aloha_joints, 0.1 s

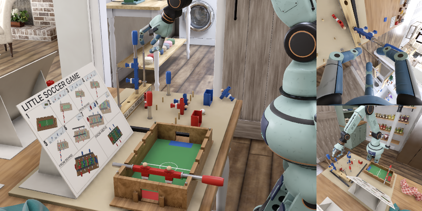R joints 23 24 107 -5 5 26, 577 -250 279, 57 -27 -78, 54 -59 60, 42, tips 0 -29 147, 25 14 146, -25 14 146. Torso joints 315. Base. Camera 125 1243 661, 25 -89 -39, -96 -26 -2
[0.396, 0.421, 1.872, -0.094, 0.095, 0.452, 0.29, 0.000, -0.029, 0.147, 0.025, 0.014, 0.146, -0.025, 0.014, 0.146, 0.315, 0.000, 0.000, 0.000]

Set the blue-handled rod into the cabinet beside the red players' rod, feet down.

[0.418, 0.451, 1.968, -0.264, -0.152, 0.762, 0.30, 0.000, -0.029, 0.147, 0.025, 0.015, 0.147, -0.025, 0.014, 0.146, 0.315, 0.000, 0.000, 0.000]
